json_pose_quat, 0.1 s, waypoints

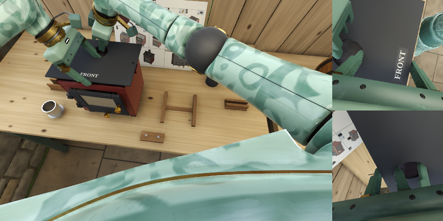R 616 86 255, 25 35 -90, -92 37 -11, 28. L 505 131 256, -15 -38 -91, -93 37 0, 98. Base. Head -14 64. Camera 109 -15 655, 43 -11 -90, -25 -97 0
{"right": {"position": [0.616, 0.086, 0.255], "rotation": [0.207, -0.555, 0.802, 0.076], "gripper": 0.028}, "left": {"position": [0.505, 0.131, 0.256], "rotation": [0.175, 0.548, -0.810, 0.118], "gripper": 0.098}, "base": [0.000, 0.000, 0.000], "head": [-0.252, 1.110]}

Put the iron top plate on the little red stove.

{"right": {"position": [0.616, 0.085, 0.250], "rotation": [0.211, -0.558, 0.800, 0.072], "gripper": 0.000}, "left": {"position": [0.504, 0.131, 0.253], "rotation": [0.176, 0.551, -0.807, 0.121], "gripper": 0.088}}
